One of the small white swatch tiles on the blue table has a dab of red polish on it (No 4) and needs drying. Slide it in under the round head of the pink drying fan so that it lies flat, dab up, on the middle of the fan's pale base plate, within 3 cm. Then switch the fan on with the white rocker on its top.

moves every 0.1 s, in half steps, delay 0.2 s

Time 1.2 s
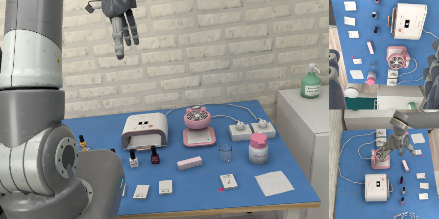C526 R457558498500600500503500600152t500408676i530590678m500590678r470590678e444485400

hold
Ri500503499r500503499
Ri500513494r500513494
Ri500520490r500520490
Ri500528483r500528483
Ri500521485r500521485
Ri500511491r500511491
Ri500505496r500505496
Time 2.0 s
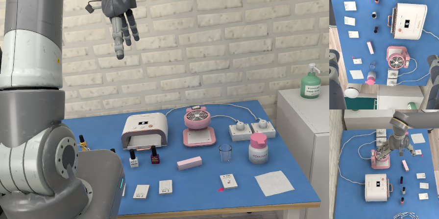C526 R457558498500600500503500600152t500407676i530619662m500590678r470619662e444485400

hold
Rt500501500i500507494m500499500r500507494
R507506494500504500500t500509500m500491500
R517518488499508502500t500512500i500503497m500488500r500503497
R532536477501516503500t500511499m500489499
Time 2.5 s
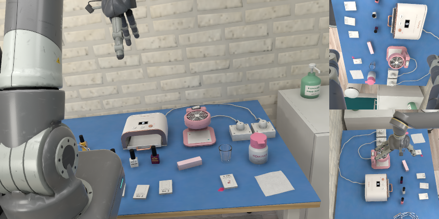C526 R457558498500600500504500600152t500410676i530624658m500587679r470624658e444485400

R548554467501524503500t500509499m500490499
R557566458502528505500t500507500m500489500
R561570458502530505500t500507500m500488500
R562568456502532505500t500507500m500488500
R562570456502532505500t500507500m500488500
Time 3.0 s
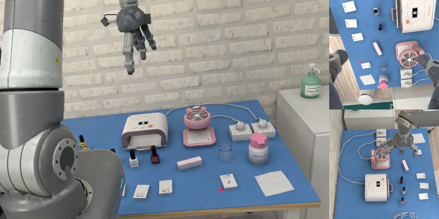C526 R470574489496600501527500596120t500425676i530625657m500568678r470625657e448483395

R562570456503530503500t500508500m500488500
R562570456503530503500t500508499m500488500
R559568457503532503500t500509499m500488497
R561570458503532503500t500509500m500488492
R562570456503530503500t500509500m500487486
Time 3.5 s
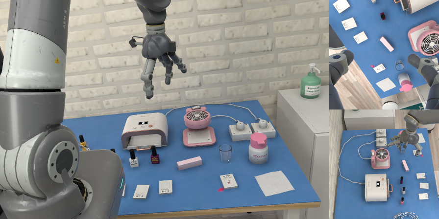C526 R488594477493600505555500584090t500436676i530625657m500549677r470625657e453483393

R562570456503530503500t500510500m500495492
R562570456504530502500t500510500m500496493e524512511
R560570455505532503500t500511495m500498495
R559570457505532503500t500512490
R562570456504530502500t500512485
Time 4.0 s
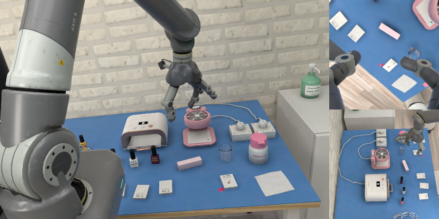C526 R505614465491599510577500563063t500450675i530625657m500536663r470625657e461486395

R562570456504530502500t500510493i500499501m500496499r500499501
R559570457505532503500t500509501i500494505m500486495r500494505
R558572456506532501500t500499500i500501500m500501500r500501500
R557574458504530500500t500500496i500501499m500503501r500501499
R552576464504530500500t500498494i500503497m500508503r500503497
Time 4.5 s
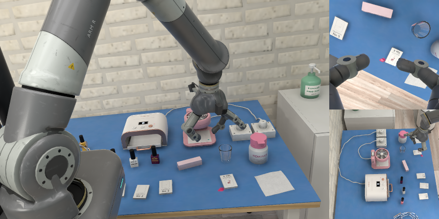C526 R522634452493598516593501537039t500465665i530622659m500527659r470622659e475494398

R545578468504528500500
R533580476504524500500
R519580487503522499500m500501500
R507570494501516498500e531540519
R502550501502510496500e519530515
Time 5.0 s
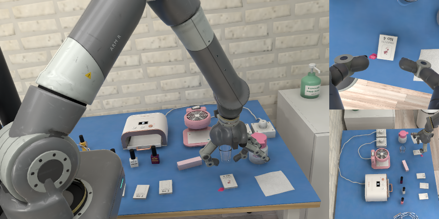C526 R533657445496598520599501512049t500463659i530624657m500535662r470624657e490506401

R499528502501506498500
hold
hold
hold
hold
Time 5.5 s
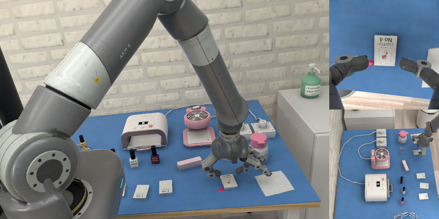C526 R533664445498598520600500507049t500463659i530624657m500535662r470624657e493510404

R502512490
R506524483501500498500
R506532483
R503534488
R500528496
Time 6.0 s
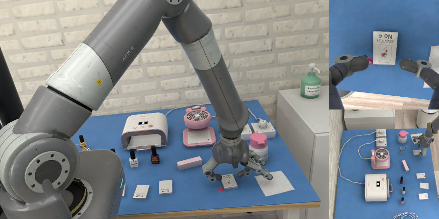C526 R534668442499598521600500507049t500463659i530624657m500535662r470624657e497513402

R500520500
R500514500
R500510500
hold
hold
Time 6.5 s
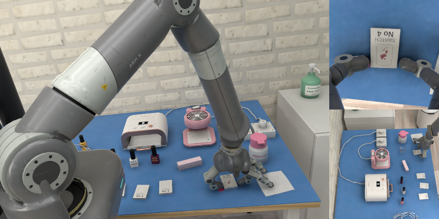C526 R534674441499598521600499507049t500463659i530624657m500535661r470625657e500517402

Rt500505499m500495499
R500502500
hold
Rt500504500m500495500
Rt500503499i500500501m500497499r500499501
Rt500505499i500497503m500494498r500497503
Ri500494505r500496504
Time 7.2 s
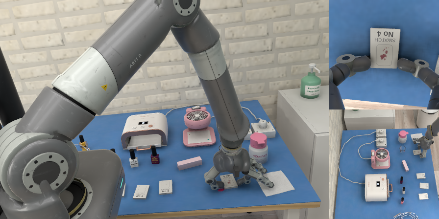C526 R534674441499598521600499507041t500467658i530625657m500531661r470625656e500517402

Ri500493506r500494505
R500502500i500492506r500493506
Ri500493505r500492506
R498504499i500493505
Rt500504498i500494504m500495498r500492506
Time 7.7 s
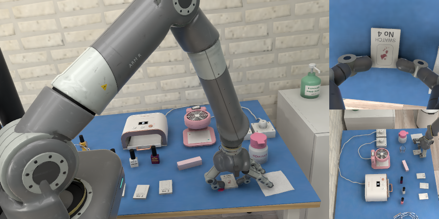C526 R534674441500598521600499507038t500469658i530616664m500530660r470622659e500517402

Rt500505498i500494504m500494498r500492506
Ri500493504m500493498
Rt500505498i500493504m500492497
R500494500501500503500t500506498i500493504m500491497r500492506
R498484499500500504500i500493504m500490497
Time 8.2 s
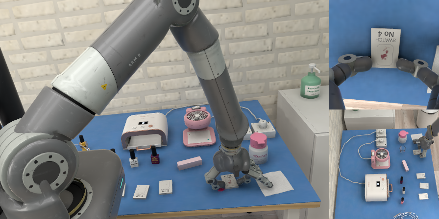C526 R535674441501598521600498507038t500469658i530606670m500530660r470620660e500517402

R497470501i500494503r500492505
R496452505501502503500t500507497i500495503m500490496r500492505
R485444517504506502500i500496502r500492505
R468448536504510500500t500506498m500491497r500493504
R454456552504514500500t500506497i500498501m500490496r500493504
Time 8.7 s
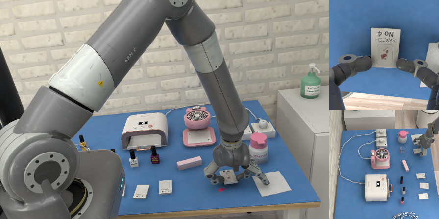C526 R534665442500598521600499505037t500469658i530598675m500530660r470609668e494509401

R447464564504518500500t500507497r500493504
R443472566507520499500
R441476567508520497500i500499500r500494503
R439480567508520497500
R439484571510520498500
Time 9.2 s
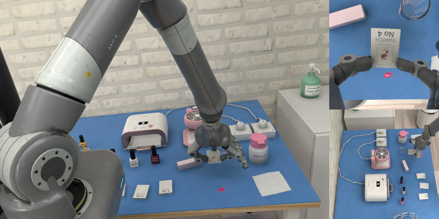C526 R520655458504596527599499489037t500469658i530595676m500530660r470599674e479502406

R441494572510520498500
R446506574509520495500
R452518575507518494500
R460526574506516496500
R470526561505512498500
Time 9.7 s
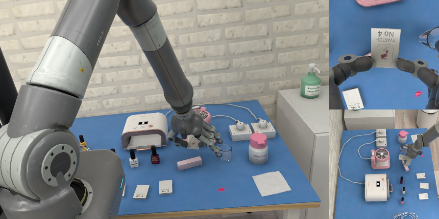C526 R504653479513594533595497469037t500469658i530594676m500530660r470596675e466504417

R480518544503508497500
R489508524503506497500
R494502508503502499500
Rt500505498m500493497r500498501
Rt500503498i500501500m500495498r500500501
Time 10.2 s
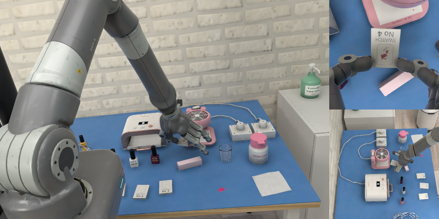C526 R498658491518592534592497460037t500469658i530594676m500530660r470596675e458510425

Ri500504498r500503499
R501504507501502498500t500503499i500506497m500496499r500506497
R507512519502504496500t500502499i500508496r500507496
R515520535503506493500i500508496m500497499r500508496
R526524554509506489500i500508496r500507496
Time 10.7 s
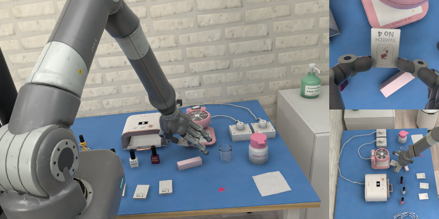C526 R498659492519592535591496460038t500469658i530599674m500530660r470599674e458512426

R535522558515502487500i500506497r500506497
R541514550517496488500m500496498
R543504542518492490500t500503499i500500499r500501499
R541500536514490493500i500498501m500495498r500498501
R536504527511488496500i500496502r500496502
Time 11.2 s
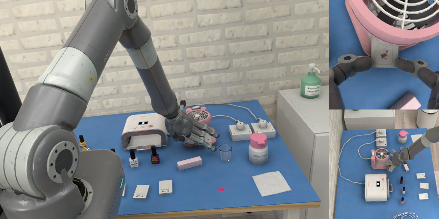C526 R507665506528586543590491458038t500469658i530609669m500530660r470609669e475522426

R527510519508490497500i500495503m500494498r500495503
R519512511507494499500i500494503r500494503
R510512507
R504514502
R500512500m500496498
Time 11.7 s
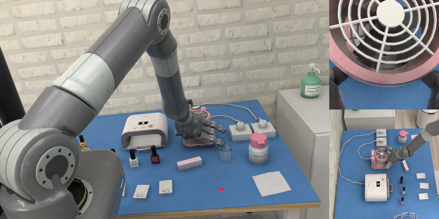C526 R515667512527581552593491465037t500469658i530602673m500530660r470602673e487529423

R500508500t500502500i500504498m500497499r500504498
Ri500506497m500496498r500506497
hold
Rt500503499m500495498
Ri500499501m500494498r500499501
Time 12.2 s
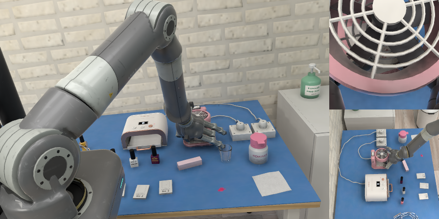C526 R515669512527581552593492465038t500469658i530605671m500530660r470605671e489530423

Rt500502500i500499501m500497499r500499501
R501500498t500501500i500499500m500499500r500499500
R501494498t500499500m500501500
R499482497t500497500i500501499m500503500r500501499
R497470492498498499500t500495500m500504500
R496462480497492503500t500494501i500509495m500504501r500509495
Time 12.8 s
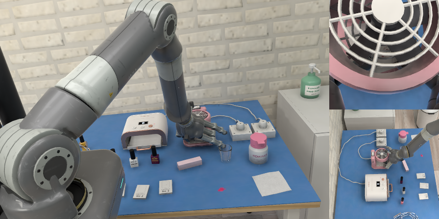C526 R515667512527581552593492465039t500468658i530605671m500531660r470605671e488529422

R494454469494486504500i500513491r500512492
R495448458493482506500i500513491r500513491
R494438460492482507500i500510492r500510492
R500422476495486506500i500507495r500507494
R505412503499492506500r500504496
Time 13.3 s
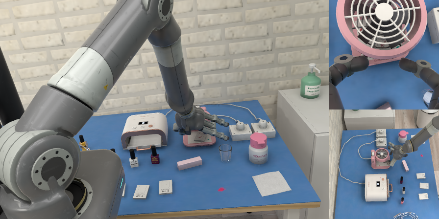C526 R513654503518584551597493477049t500463659i530620661m500535661r470620661e487515413

R506418531499496506500i500502498r500503498
R502432558500498504500i500501499
R495456579501498503500
R493478587501498503500
R494492590
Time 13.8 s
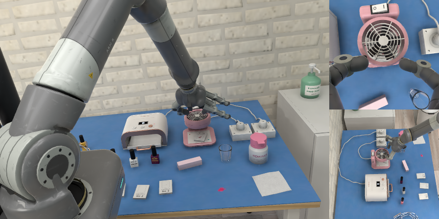C526 R513634514512585552598498482049t500463659i530624657m500535661r470625657e474507415

R493498587500500500500
R490502584502500501500
R492508569502500501500
R497518540
R499520517
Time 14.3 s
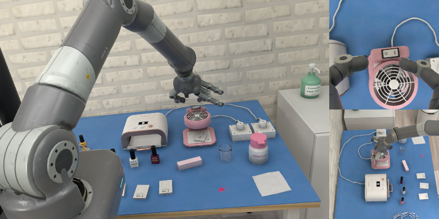C526 R512634537509585552598500482049t500463659i530625657m500535661r470625657e465520430

hold
hold
R500500500
hold
R500502500
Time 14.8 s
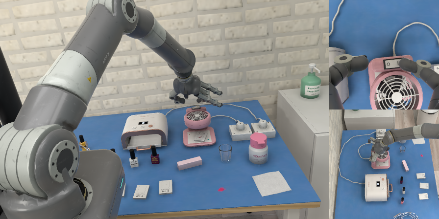C526 R511637540510585552598500482049t500463659i530625657m500535661r470625657e465523431

R499508497
R499516497
R498520499
R498518499
R498512499
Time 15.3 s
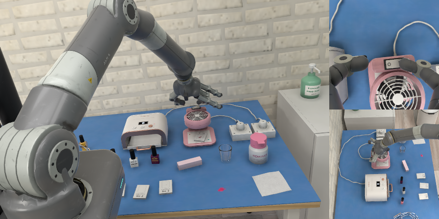C526 R511640540510585552598500482049t500463659i530625657m500535661r470625657e466525432

R499510497
R501512498
R500510500
Rm500502501
R496504498m500502502
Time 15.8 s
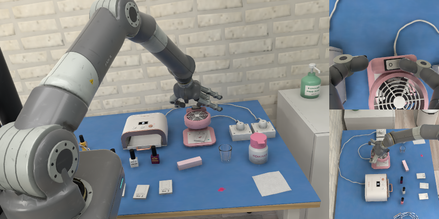C526 R511642540510585552598499482048t500463659i530625657m500534660r470625657e466526432

R498494499
R499482497m500502502
R501468498m500501501
R500462500m500499500
R500470500
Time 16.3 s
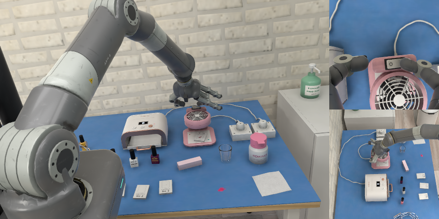C526 R511638539510585552598499482051t500463659i530625657m500536662r470625657e465524431

R500480500m500499499
hold
hold
hold
hold
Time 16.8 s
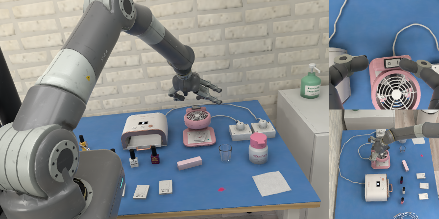C526 R511634539510585552598500482049t500463659i530625657m500535661r470625657e464521431

R500484500t500498503m500504506
R499466497t500493512m500512516
R498440490t500483516m500514514
R498422481m500514509
R492422459t500490506
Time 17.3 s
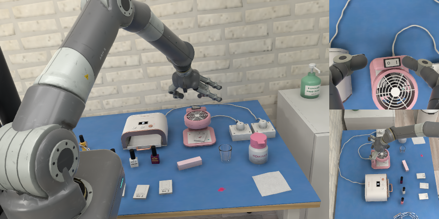C526 R511627539510585552598500482069t500455669i530625657m500547675r470625657e463517428

R490434436499498502500t500496502
R488444424
R490454425t500500499
R488468444
R494482464t500499500
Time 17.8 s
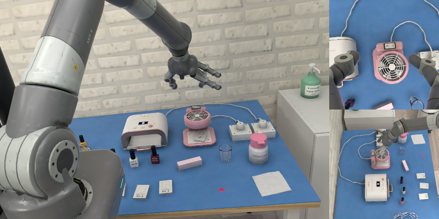C526 R508609522509584553599500483087t500444676i530625657m500555678r470625657e460498413

R499494484
R500498496
hold
hold
hold
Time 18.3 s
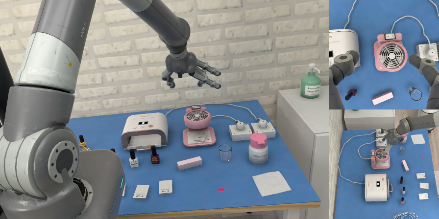C526 R507606517509585552599500483088t500443676i530625657m500555678r470625657e459494409

hold
hold
hold
hold
hold
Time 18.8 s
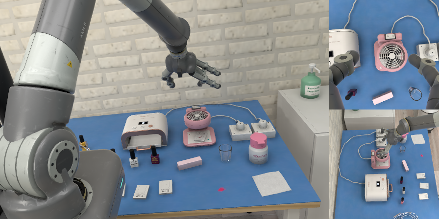C526 R507606517509585552599500483088t500443676i530625657m500555678r470625657e459494409

hold
hold
hold
hold
hold
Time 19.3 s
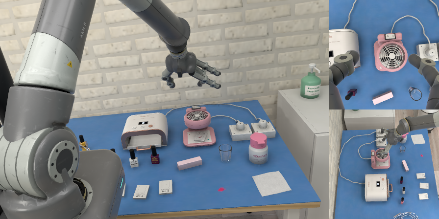C526 R507606517509585552599500483088t500443676i530625657m500555678r470625657e459494409

hold
hold
hold
hold
hold
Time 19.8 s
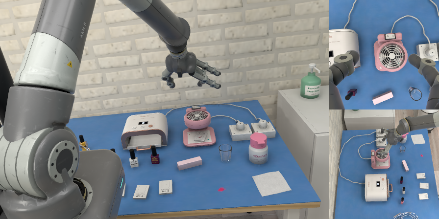C526 R507606517509585552599500483088t500443676i530625657m500555678r470625657e459494409

hold
hold
hold
hold
hold
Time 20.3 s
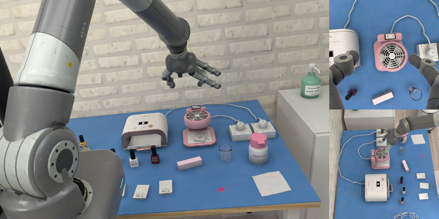C526 R507606517509585552599500483088t500443676i530625657m500555678r470625657e459494409

done
